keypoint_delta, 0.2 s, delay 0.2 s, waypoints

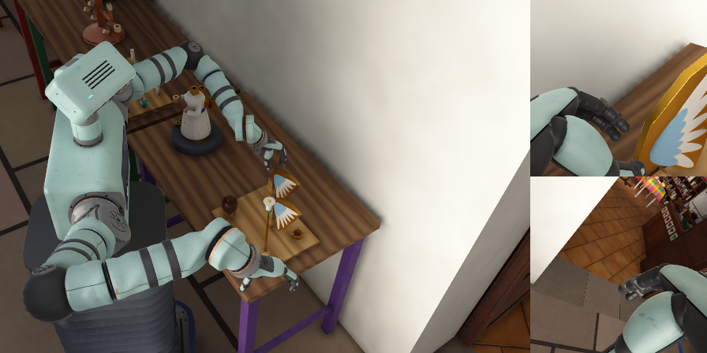R 66 944 585, 0 100 0, 99 0 15, 81, tips 13 -10 103, 18 89 104, 3 90 105. L 115 1262 1242, 10 98 -17, -83 -1 -56, 32, tips 12 -17 104, 20 -61 105, 5 -62 105. Base. Camera 1433, 5 73 69, 100 -6 0

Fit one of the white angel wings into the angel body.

R500500500499499500499500500 L500521499507501504494500495t500496500i500504500m500504500 B501500500
